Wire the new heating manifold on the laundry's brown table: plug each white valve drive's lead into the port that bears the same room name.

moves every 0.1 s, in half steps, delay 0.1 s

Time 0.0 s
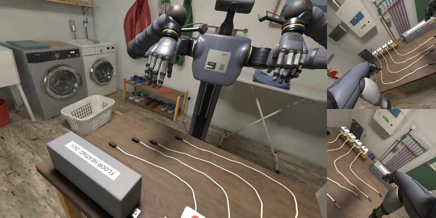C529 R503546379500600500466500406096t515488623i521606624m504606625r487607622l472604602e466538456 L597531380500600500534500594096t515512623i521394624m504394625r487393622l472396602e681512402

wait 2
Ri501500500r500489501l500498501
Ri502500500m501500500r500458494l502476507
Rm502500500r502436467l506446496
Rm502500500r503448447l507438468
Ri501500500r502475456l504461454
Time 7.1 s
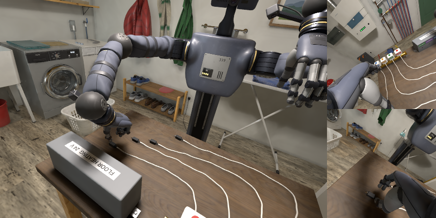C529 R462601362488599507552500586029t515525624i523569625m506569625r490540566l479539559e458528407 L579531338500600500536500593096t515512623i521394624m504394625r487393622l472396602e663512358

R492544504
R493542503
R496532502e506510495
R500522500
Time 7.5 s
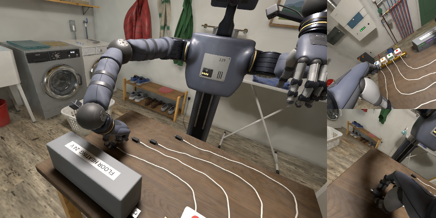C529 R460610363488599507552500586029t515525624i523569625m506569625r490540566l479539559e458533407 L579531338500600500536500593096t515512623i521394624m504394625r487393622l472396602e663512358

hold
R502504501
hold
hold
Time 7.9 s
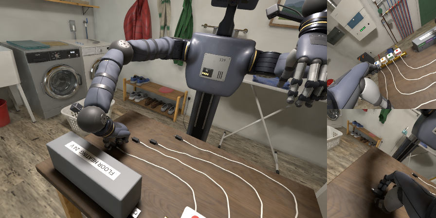C529 R461612363488599507552500586029t515525624i523569625m507568624r490540566l479539559e459533406 L579531338500600500536500593096t515512623i521394624m504394625r487393622l472396602e663512358

Rt500504500i500496500m500498501
Rt500510500i500489500m500490501
Rt500505499i500498499m500499500
Rt501513496i499494498m499494498r500500497l500500498
Rt502520493i499491497m499491496l501500497
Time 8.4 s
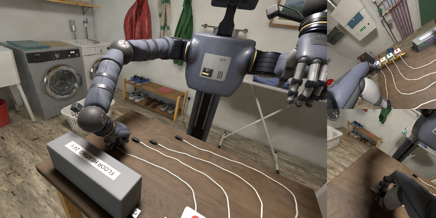C529 R461612363488599507552500586016t515532624i524562625m507563625r490540566l479539559e459533406 L579531339500600500536500593096t515512623i521394624m504394625r487393622l472396602e663512358

Rt502520493i499489497m499489497r500500497
Ri499490497r500500497l501501498
Rr500500497l501500498
Ri498490497l500500498
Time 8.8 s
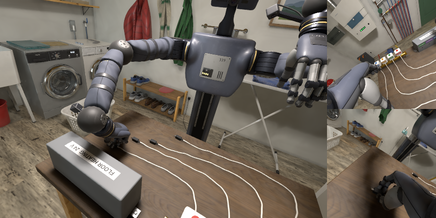C529 R461612363488599507552500586008t516538622i524561625m506560624r490540562l479540556e459533406 L579531338500600500536500593096t515512623i521394624m504394625r487393622l472396602e663512358

Rr500500497l500500498
Rl500500498
hold
Ri498489496r500501498l500501498
R498498499500498500500
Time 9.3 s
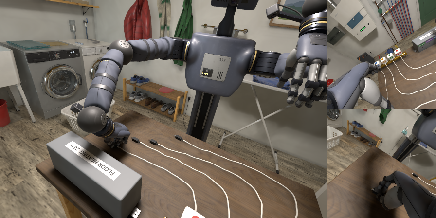C529 R461612363488599507552500586008t516538622i524561625m506560624r490540559l479540553e459533406 L579531338500600500536500593096t515512623i521394624m504394625r487393622l472396602e663512358

R498486499500490500500
R500470500500482500500t501513496i499491497m500495498r500501499l500501499
R503466502500472500500t501509498i499493498m500496499l500501499
R505472504500462500500t501509497r499501499
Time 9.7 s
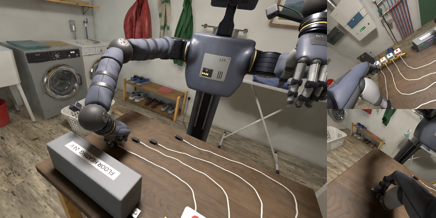C529 R460609362487599506545500589008t515538622i523561625m505560624r490541557l478541552e459531406 L579531338500600500536500593096t515512623i521394624m504394625r487393622l472396602e663512358

R503478502500452500500t501510497r499501499
R503482502500444500500t501512496i499492498m500494498
R505486504500440500500
R505486504500440500500t502513495i498491497r500501500
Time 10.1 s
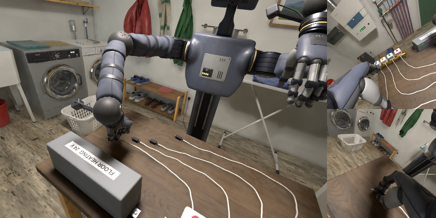C529 R461604363486599501511501599008t515537623i524561625m505560625r490542556l478542551e459525407 L579531338500600500536500593096t515512623i521394624m504394625r487393622l472396602e663512358

R505488504502440501500t502515495i498490497m500493497
R505492504502438501500t502518493i498489496m500492496
R505494504500438500500t502515495i498490497m500493497
R504494505500440500500t502517493i498489496m500492496e494468515
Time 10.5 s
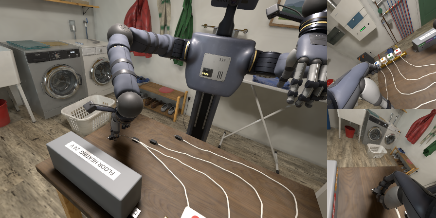C529 R462601363487599495464500593008t515537623i524560625m506559625r490543556l478542551e458519408 L579531338500600500536500593096t515512623i521394624m504394625r487393622l472396602e663512358

R502494504500442500500t503518493
R503494502500446500500t503519492i498488495m500491496
R503496502500454500500t502516494i498489496m500493497
R503498502500462500500t502513496i498491497m500494498e484498518
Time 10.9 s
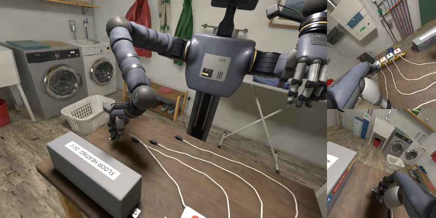C529 R463600364490599489427500568007t515537623i524560625m506559624r490543556l478542551e456514412 L579531338500600500536500593096t515512623i521394624m504394625r487393622l472396602e663513358

R502498501500474500500
R500500503500484500500e487510511
hold
R500500500
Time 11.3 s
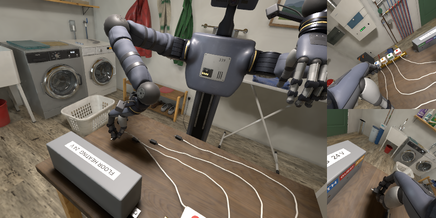C529 R464600364493599488414500550008t515537624i523560625m506559625r490543556l478542551e453514415 L579531338500600500536500593096t515512623i521394624m504394625r487393622l472396602e663512358

hold
hold
hold
R492502484500502500500
R482506467501506498500
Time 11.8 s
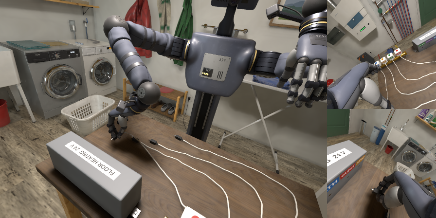C529 R464600364493599488413500550008t516537624i523560625m506559625r490543556l478542551e453514415 L579531338500600500536500593096t515512623i521394624m504394625r487393622l472396602e663512358

R474510451503510500500
R469512440503510500500t502515495
R471508444501508498500t502517494i498489497m500493497
R476504455500506500500t502519493i498488496m500492496
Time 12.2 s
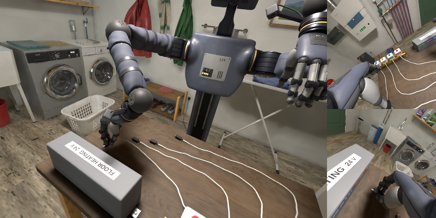C529 R458602354493599490417500555008t515537624i523560625m506559625r490543556l478542551e457518410 L579531338500600500536500593096t515512623i521394624m504394625r487393622l472396602e663512358

R482502470500504500500t502520492i498487495m500491496
R490500480
R492500484t502516494i498489496m500493497
R492500487t502513495i499491497m500494497
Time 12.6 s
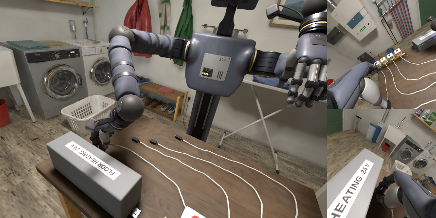C529 R454603346493599491419500558007t515537624i523560625m506559625r490543556l478542551e460521406 L579531338500600500536500593096t515512623i521394624m504394625r487393622l472396602e663512358

R495498489t502514495
Rt503516494i498489496m500492497
Rt503518493i498488495m500491496
R499502494t503519492
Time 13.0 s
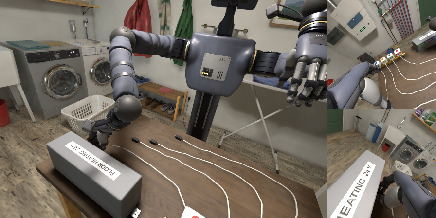C529 R453602345493599491419500558008t515537624i524560625m506560625r490543556l478542551e461522405 L579531339500600500536500593096t515512623i521394624m504394625r487393622l472396602e663512358

Rt504523490i498486494m500489495
R499500492500502500500t505528487i497483493m499486493
R499500487t505528486i496482493
R499502484497502500500
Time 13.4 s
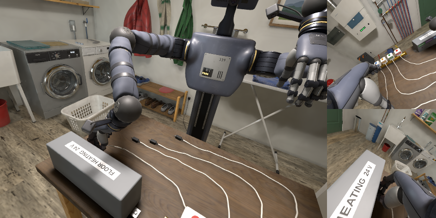C529 R453603345493599492419500559007t515538623i524560625m506560625r490543556l478542551e461522404 L579531339500600500536500593096t515512623i521394624m504394625r487393622l472396602e663512358

R496502485497502500500t505528486m500485492
R495500484
R493500483
hold
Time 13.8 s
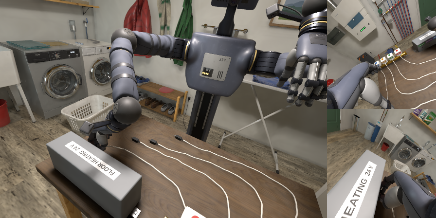C529 R453603344493599491420500561007t515539623i522561626m506560625r490543556l478542551e462523403 L579531339500600500536500593096t515512623i521394624m504394625r487393622l472396602e663512358

hold
R498502486
R497502483500500500500
R497500480501504498500t505526487
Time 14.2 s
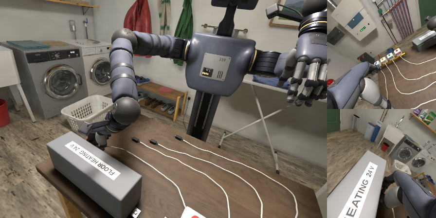C529 R453603344493599492421499561007t515539623i522561626m506560625r490543556l478542551e463523403 L579531339500600500536500593096t515512623i521394624m504394625r487393622l472396602e663512358

R495500479501506498500t504527487i499482493
R494502481494496501500
R490504483489484505500
R491502481493490503500
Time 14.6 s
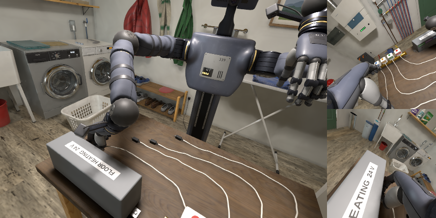C529 R453603343493600493422499562006t514540622i524561626m506561625r490543556l478542551e464524402 L579530339500600500536500593096t515512623i521394624m504394625r487393622l472396602e663512358

R492502477498502499500
R493502475500504500500
hold
hold
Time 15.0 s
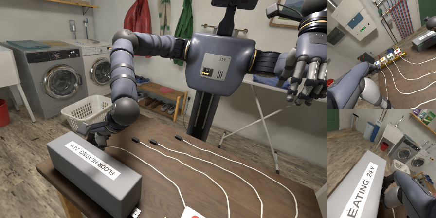C529 R453603343493600493421499562006t514540623i524561626m506561625r490543556l478542551e464524402 L579530339500600500536500593096t515512623i521394624m504394625r487393622l472396602e663512358

R495500489497498500500
R498498496500500500500t504521491i497487495m500488495
R500500497t501507498i499495499m500496499
R501500498t499499500i500501500m500501500
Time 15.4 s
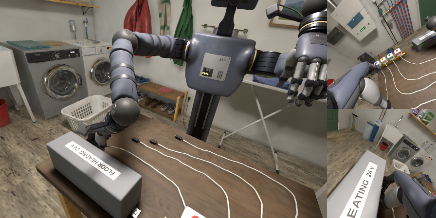C529 R453603344493600494422499562007t515539623i524561626m506561625r490543556l478542551e463524402 L579531339500600500536500593096t515512623i521394624m504394625r487393622l472396602e664512358

Rt499498500i500502500m500502500
Rt499497500i500503500m500503500
R498500499t499496500i500503500m500504500 L498500499
Rt500490501i500506500m500508500r500499502l501498502
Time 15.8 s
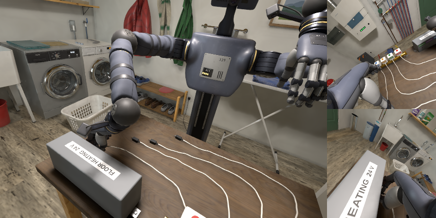C529 R453603343493600493422499562012t514537623i524564626m506564625r490543556l478542551e463524403 L579531338500600500536500593096t515512623i521394624m504394625r487393622l472396602e664512358

Rt501490501i500504499m500508499r500498506l500499503
Rt501492501m500503500r500499504l501498506
R502500501m500499500r500499503l500499504 L502500501
Rr500500502
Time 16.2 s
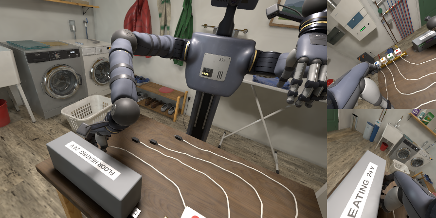C529 R453603344493600493421499562028t514527624i524569625m506572625r490541561l478540554e463523403 L579531338500600500536500593096t515512623i521394624m504394625r487393622l472396602e663512358

R503488502t500499500l500500502
R505470506r500500502
R514462522500508500500r500500502
R526466546500522500500r500500502l501500502
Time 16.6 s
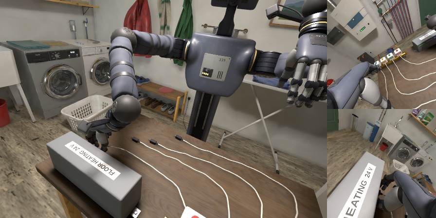C529 R454600344493600493421499562029t514526624i524569625m506569625r490541563l478539558e462521404 L579531338500600500536500593096t515512623i521394624m504394625r487393622l472396602e663512358

R535478557500538500500r500500502
R541492552500550500500
R543504543502556501500r500499501e504502498
R543510536502558501500
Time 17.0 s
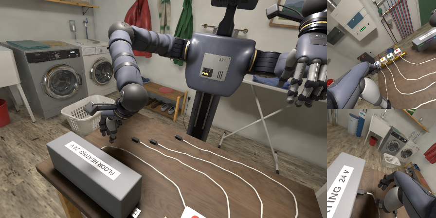C529 R461594355491599494440499580029t514525624i524569625m506569625r490541565l479539560e459518407 L579531339500600500536500593096t515512623i521394624m504394625r487393622l472396602e663512358

R542510531499560502500
R540514529499560502500
R539514528500560500500
R540514527500560500500
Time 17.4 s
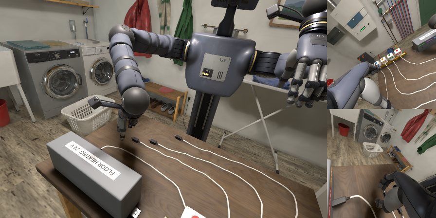C529 R470597362488599499481499598029t514525624i524569625m506569625r490540566l479539560e460521406 L579531338500600500536500593096t515512623i521394624m504394625r487393622l472396602e663512358

R538514525499558502500
R538514525500554503500
R532510523499548502500
R526508519500540500500
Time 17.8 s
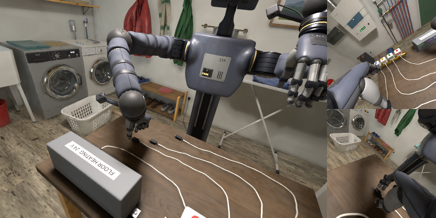C529 R479600368487599504525499597029t514525624i524569625m506569625r490540566l479539560e457524408 L579531338500600500536500593096t515512623i521394624m504394625r487393622l472396602e663512358

R519506514500530500500
R513504509500520500500
R506502505500512500500
hold
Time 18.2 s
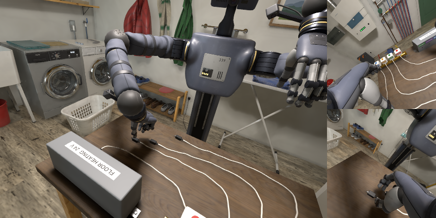C529 R483601372487599507548500588029t514525624i524569625m506569625r490540566l479539560e454525411 L579531338500600500536500593096t515512623i521394624m504394625r487393622l472396602e663512358

hold
hold
R496518502
R493534503498498499500
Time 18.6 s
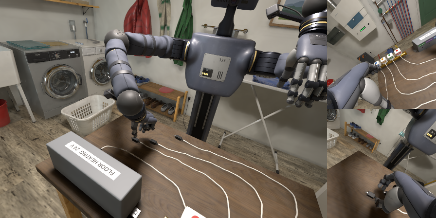C529 R484602372488599507550500587029t514525624i524569625m506569625r490540566l479539560e454526411 L579531338500600500536500593096t515512623i521394624m504394625r487393622l472396602e663512358

R490540503e501512498
R493540503500498500500t501503500i499497500m500496500
R497530500500498500500t501510500i499489500m500489500
R499520502t501505499i499498499m500498499
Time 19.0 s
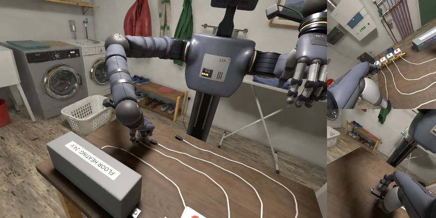C529 R482611373488599507549500587026t515527624i524568625m506567625r490540566l479539560e454529411 L579531338500600500536500593096t515512623i521394624m504394625r487393622l472396602e663513358

R500510500t500501500i500499500m500498500
R500504500t500503500i500496500m500497500
Rt500501501i500498501m500498502
Rt500503500i500496500m500497501
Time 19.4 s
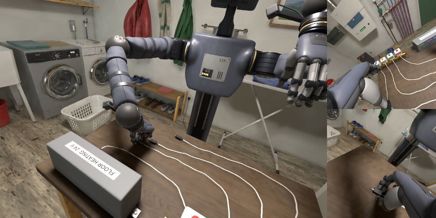C529 R482612373488599507548500588015t515532624i524562625m506561624r490540566l479539560e455531410 L579531339500600500536500593096t515512623i521394624m504394625r487393622l472396602e663513358

Rt500504500i500495500m500496501
Rt500505500
Rt500499500i500499500m500496500
Rt501508497i499497498m500497498l500500499
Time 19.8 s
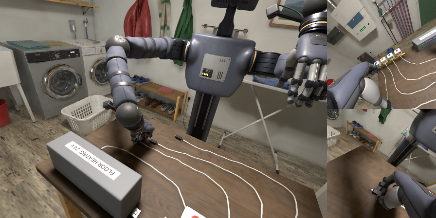C529 R482612373489599507548500588011t515533625i524559626m506559625r490540566l479539560e455530410 L579531339500600500536500593096t515512623i521394624m504394625r487393622l472396602e663513358

Rt501517494i499493497m499494497r500500497l500500497
Rt502524491i498489496m499492496
Rm499491496r500500497
Ri498488496r500500497l501501498
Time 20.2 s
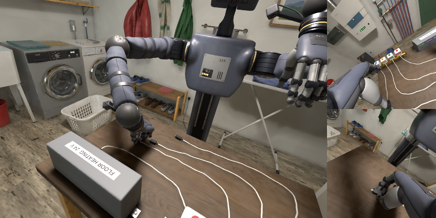C529 R482612373488599507548500588008t515536624i524559625m506558624r490540563l479539557e455531410 L579531338500600500536500593096t515512623i521394624m504394625r487393622l472396602e663513358

Rt503520492l501501498
Rr500500497l501501498
R500500500500498500500r500501497l500500498
R500484500500492500500
R502466497500484500500t502518494i498490497m500492497r500501497l500500498
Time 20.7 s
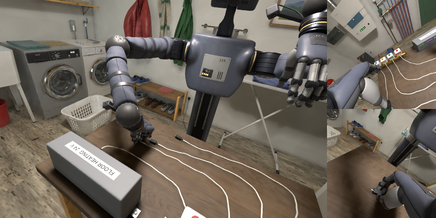C529 R482612373488599507548500588007t515536624i524559625m506558624r490540560l479540554e455530410 L579531338500600500536500593096t515512623i521394624m504394625r487393622l472396602e663513358

R507460490500472500500t502514495i498491497m500493497l500501498
R513462482499462502500r500501498
R520474472499452502500t502515495l500501499
R523484465500446500500r500501499l500501499
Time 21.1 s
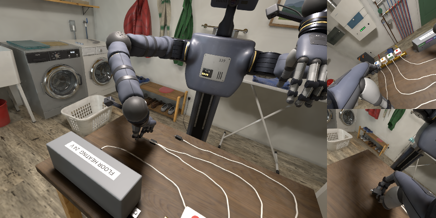C529 R483604370487599504529500596007t515536624i524559626m506559625r490541557l478541552e457526408 L579531339500600500536500593096t515512623i521394624m504394625r487393622l472396602e663513358

R527490460500442500500
R528492458500440500500
R528494458500440500500r499501500
R528496458499440502500
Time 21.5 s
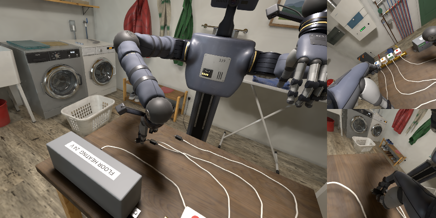C529 R489602361487599498485500599008t515536624i524559626m506559625r490542556l478542551e467524400 L579531338500600500536500593096t515512623i521394624m504394625r487393622l472396602e663513358

R529496457499440502500
R528494458500440500500e540482479
R525494459500442500500
R525496462500446500500
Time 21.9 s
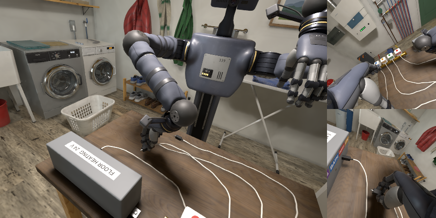C529 R495601352489599492442500582008t515536624i524559626m506559625r490543556l478542551e477522394 L579531338500600500536500593096t515512623i521394624m504394625r487393622l472396602e663512358

R522498469500454500500
R516496475497464500500
R510496483497474500500
R505498489500484500500
